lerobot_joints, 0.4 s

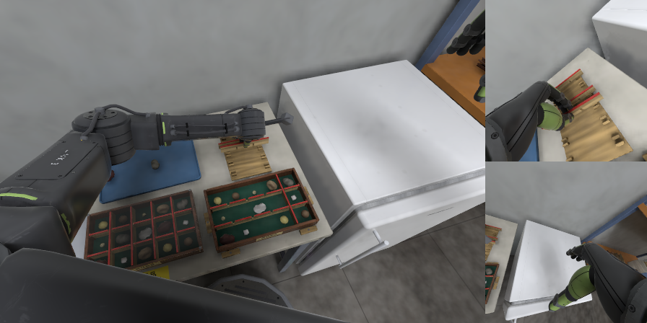R joints 95 58 -59 112 -104 98 -131, 471 -260 442, 0 0 -100, 100 0 0, 96, tips 15 -12 123, 21 106 124, 4 106 125, -13 107 122, -28 104 102. L joints 64 22 -89 82 29 -80 97, 560 103 62, 0 0 -100, -90 -44 0, 0, tips 16 -38 125, 24 -53 126, 7 -54 126, -10 -41 60, -21 -40 54. Torso joints 463. Base. Head 12 56. Camera 93 13 659, 54 11 -83, 20 -98 0
{"right_j1.pos": 94.6, "right_j2.pos": 58.1, "right_j3.pos": -59.4, "right_j4.pos": 112.3, "right_j5.pos": -104.4, "right_j6.pos": 98.2, "right_j7.pos": -131.3, "right_grip.pos": 100, "right_thumb_x.pos": 14.9, "right_thumb_y.pos": -12.0, "right_thumb_z.pos": 123.1, "right_index_x.pos": 21.1, "right_index_y.pos": 105.6, "right_index_z.pos": 124.2, "right_middle_x.pos": 3.9, "right_middle_y.pos": 106.3, "right_middle_z.pos": 125.3, "right_ring_x.pos": -12.6, "right_ring_y.pos": 106.7, "right_ring_z.pos": 121.6, "right_little_x.pos": -28.2, "right_little_y.pos": 104.4, "right_little_z.pos": 102.2, "left_j1.pos": 63.5, "left_j2.pos": 21.5, "left_j3.pos": -89.1, "left_j4.pos": 82.3, "left_j5.pos": 28.8, "left_j6.pos": -80.2, "left_j7.pos": 96.7, "left_grip.pos": 1, "left_thumb_x.pos": 15.5, "left_thumb_y.pos": -37.8, "left_thumb_z.pos": 124.5, "left_index_x.pos": 23.8, "left_index_y.pos": -53.0, "left_index_z.pos": 125.8, "left_middle_x.pos": 6.6, "left_middle_y.pos": -53.7, "left_middle_z.pos": 125.7, "left_ring_x.pos": -10.0, "left_ring_y.pos": -40.9, "left_ring_z.pos": 59.8, "left_little_x.pos": -21.2, "left_little_y.pos": -40.2, "left_little_z.pos": 54.3, "t1.pos": 462.5, "forward.pos": 0.0, "left.pos": 0.0, "turn_left.pos": 0.0, "pan.pos": 11.7, "tilt.pos": 56.1}

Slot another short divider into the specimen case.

{"right_j1.pos": 94.6, "right_j2.pos": 58.1, "right_j3.pos": -59.4, "right_j4.pos": 112.3, "right_j5.pos": -104.5, "right_j6.pos": 98.2, "right_j7.pos": -131.3, "right_grip.pos": 100, "right_thumb_x.pos": 14.9, "right_thumb_y.pos": -12.0, "right_thumb_z.pos": 123.1, "right_index_x.pos": 21.1, "right_index_y.pos": 105.6, "right_index_z.pos": 124.3, "right_middle_x.pos": 3.9, "right_middle_y.pos": 106.3, "right_middle_z.pos": 125.3, "right_ring_x.pos": -12.6, "right_ring_y.pos": 106.7, "right_ring_z.pos": 121.6, "right_little_x.pos": -28.2, "right_little_y.pos": 104.3, "right_little_z.pos": 102.2, "left_j1.pos": 65.4, "left_j2.pos": 26.6, "left_j3.pos": -89.5, "left_j4.pos": 93.6, "left_j5.pos": 29.6, "left_j6.pos": -77.8, "left_j7.pos": 88.8, "left_grip.pos": 0, "left_thumb_x.pos": 15.4, "left_thumb_y.pos": -43.1, "left_thumb_z.pos": 122.3, "left_index_x.pos": 22.9, "left_index_y.pos": -49.9, "left_index_z.pos": 124.4, "left_middle_x.pos": 6.4, "left_middle_y.pos": -51.2, "left_middle_z.pos": 124.6, "left_ring_x.pos": -10.1, "left_ring_y.pos": -41.1, "left_ring_z.pos": 59.7, "left_little_x.pos": -20.8, "left_little_y.pos": -40.2, "left_little_z.pos": 54.2, "t1.pos": 462.5, "forward.pos": 0.1, "left.pos": 0.2, "turn_left.pos": 0.0, "pan.pos": 11.7, "tilt.pos": 56.1}
